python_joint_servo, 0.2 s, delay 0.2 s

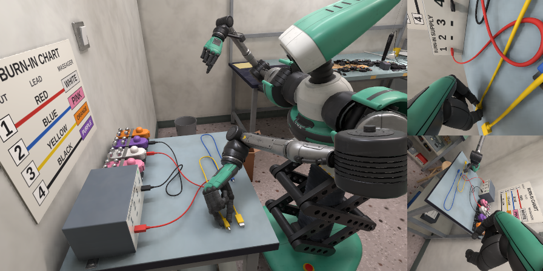R joints 147 104 -81 115 121 -96 -54, 376 -401 242, 40 -14 -90, 34 94 1, 11, tips 15 28 124, 15 66 126, 7 43 74, -10 40 66, -21 39 59. L joints 127 40 -117 123 52 -107 70, 509 228 13, -7 71 -70, -99 -10 0, 0, tips 15 -37 124, 16 -58 127, 6 -44 69, -10 -41 61, -21 -40 55. Torso joints 121. Base. Camera 637 606 489, -19 -85 -49, -97 24 -4
right.servo_j([2.573, 1.815, -1.407, 2.010, 2.117, -1.669, -0.935])
right.gripper.move(0.011)
right.move_thumb(0.015, 0.028, 0.124)
right.move_index(0.015, 0.066, 0.126)
right.move_middle(0.007, 0.043, 0.074)
right.move_ring(-0.010, 0.040, 0.066)
right.move_little(-0.021, 0.039, 0.059)
left.servo_j([2.213, 0.694, -2.040, 2.140, 0.908, -1.861, 1.217])
left.gripper.move(0.000)
left.move_thumb(0.015, -0.037, 0.124)
left.move_index(0.016, -0.058, 0.127)
left.move_middle(0.006, -0.044, 0.069)
left.move_ring(-0.010, -0.041, 0.061)
left.move_little(-0.021, -0.040, 0.055)
torso.move(0.121)
base.move(0.000, 0.000, 0.000)

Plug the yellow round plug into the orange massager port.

right.servo_j([2.573, 1.814, -1.406, 2.010, 2.117, -1.670, -0.934])
left.servo_j([2.223, 0.702, -2.030, 2.144, 0.923, -1.864, 1.202])
left.move_thumb(0.016, -0.048, 0.120)
left.move_index(0.018, -0.042, 0.121)
left.move_middle(0.007, -0.044, 0.063)
left.move_ring(-0.010, -0.041, 0.057)
left.move_little(-0.021, -0.041, 0.051)
